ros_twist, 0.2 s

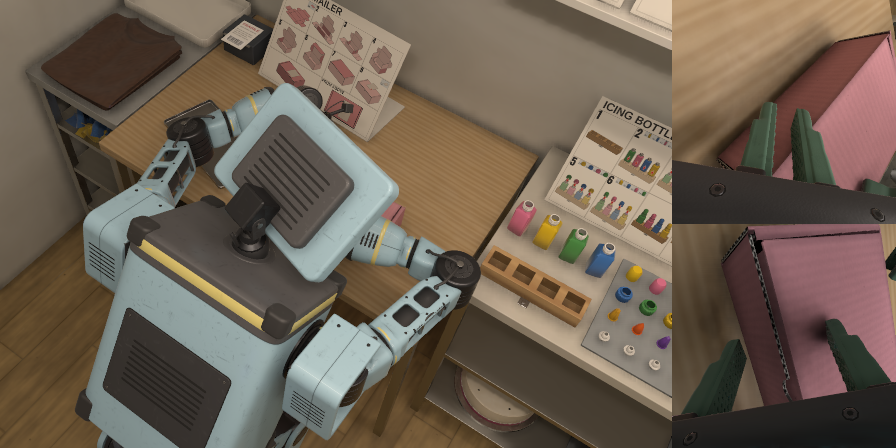R 479 44 80, 55 30 -78, 81 1 58, 66. L 643 90 82, -5 -68 -73, -61 -56 56, 14. Base. Camera -382 -461 1445, 51 28 -81, 56 -82 7

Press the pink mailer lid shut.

right_twist: {linear: {x: -0.008, y: 0.000, z: -0.042}, angular: {x: 0.00, y: 0.00, z: 0.00}}
right_gripper: {position: 0.066}
left_twist: {linear: {x: 0.008, y: 0.196, z: 0.134}, angular: {x: 0.51, y: -0.63, z: -0.09}}
left_gripper: {position: 0.015}
cmd_vel: {linear: {x: 0.000, y: 0.000}, angular: {z: 0.00}}
